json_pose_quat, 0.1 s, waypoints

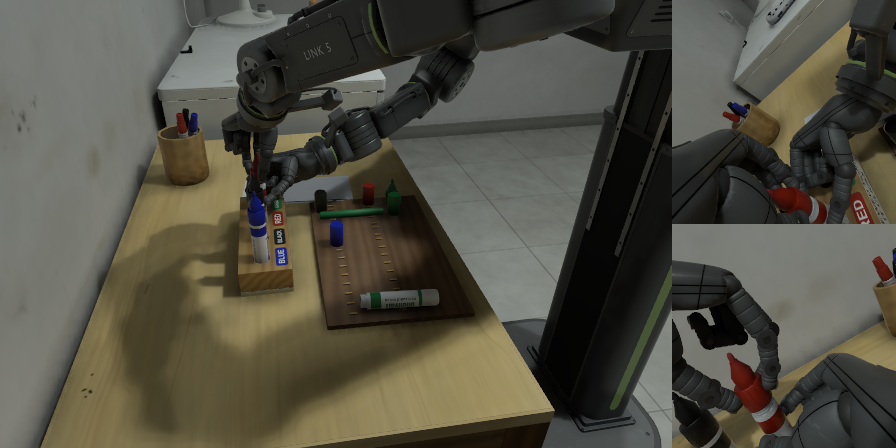R 571 19 827, 47 82 -33, 87 -50 1, 7, tips 14 25 104, 14 52 106, 6 37 53, -9 36 47, -19 35 43. L 570 20 873, 12 2 -99, -29 96 -2, 15, tips 14 -25 104, 20 -52 105, 5 -51 105, -9 -36 47, -19 -35 43. Base. Camera 555 682 1195, -13 -83 -54, -99 16 -1
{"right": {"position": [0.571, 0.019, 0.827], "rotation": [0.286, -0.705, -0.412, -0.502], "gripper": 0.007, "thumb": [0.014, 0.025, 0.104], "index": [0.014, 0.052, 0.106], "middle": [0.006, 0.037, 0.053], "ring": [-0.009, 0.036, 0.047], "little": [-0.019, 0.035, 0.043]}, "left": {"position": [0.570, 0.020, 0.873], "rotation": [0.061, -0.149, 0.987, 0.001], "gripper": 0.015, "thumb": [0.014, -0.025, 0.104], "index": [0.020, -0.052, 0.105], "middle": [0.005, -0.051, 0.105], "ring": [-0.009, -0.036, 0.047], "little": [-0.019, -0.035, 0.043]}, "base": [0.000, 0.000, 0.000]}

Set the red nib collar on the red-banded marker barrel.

{"right": {"position": [0.570, 0.019, 0.826], "rotation": [0.287, -0.708, -0.411, -0.497], "gripper": 0.000, "thumb": [0.014, 0.037, 0.101], "index": [0.015, 0.039, 0.102], "middle": [0.006, 0.037, 0.054], "ring": [-0.009, 0.036, 0.048], "little": [-0.018, 0.035, 0.043]}, "left": {"position": [0.570, 0.021, 0.873], "rotation": [0.085, 0.098, 0.991, -0.019], "gripper": 0.000, "thumb": [0.015, -0.036, 0.100], "index": [0.018, -0.043, 0.102], "middle": [0.005, -0.046, 0.103], "ring": [-0.008, -0.036, 0.047], "little": [-0.018, -0.034, 0.043]}, "base": [0.001, 0.000, 0.000]}
